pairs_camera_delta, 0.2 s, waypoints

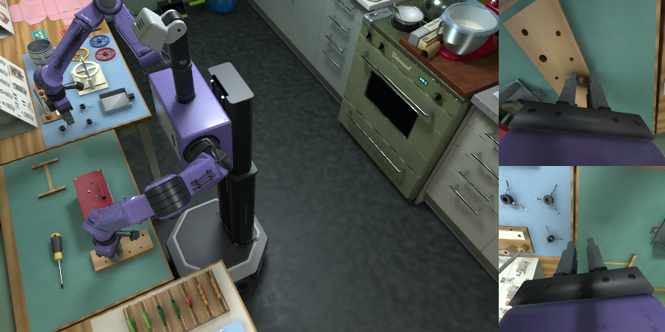R -703 -182 1608, -1 61 79, 65 61 -46, 23. L -442 296 1377, -1 62 79, -14 78 -61, 23. Base. Camera 1309, 1 -61 -79

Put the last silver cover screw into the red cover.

R: position x=+0 y=+0 z=+0 | L: position x=+0 y=+0 z=+0 grip=-23 | base forward=+0 left=+0 turn_left=+0.0
